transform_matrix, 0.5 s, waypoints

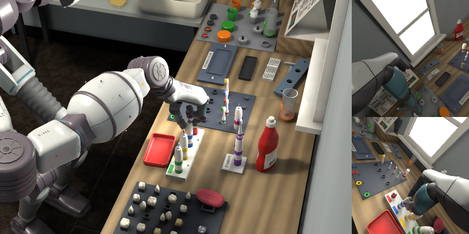R 622 92 107, 0 0 -100, 69 72 0, 5, tips 22 40 152, 24 74 155, 9 56 79. L 513 652 318, 0 0 -100, -100 0 0, 119, tips 21 13 152, 30 -130 154, 6 -130 154. Camera 1278 -934 1269, -41 60 -68, 83 55 -2
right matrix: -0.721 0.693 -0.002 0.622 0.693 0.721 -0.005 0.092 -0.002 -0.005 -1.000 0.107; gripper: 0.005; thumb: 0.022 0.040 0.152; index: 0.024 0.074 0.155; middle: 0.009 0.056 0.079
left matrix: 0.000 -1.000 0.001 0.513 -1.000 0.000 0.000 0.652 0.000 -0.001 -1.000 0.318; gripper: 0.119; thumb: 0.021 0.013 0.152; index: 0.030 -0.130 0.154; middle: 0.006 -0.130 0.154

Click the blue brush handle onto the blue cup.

right matrix: -0.724 0.690 -0.001 0.622 0.690 0.724 -0.012 0.092 -0.008 -0.009 -1.000 0.095; gripper: 0.000; thumb: 0.025 0.058 0.147; index: 0.028 0.055 0.148
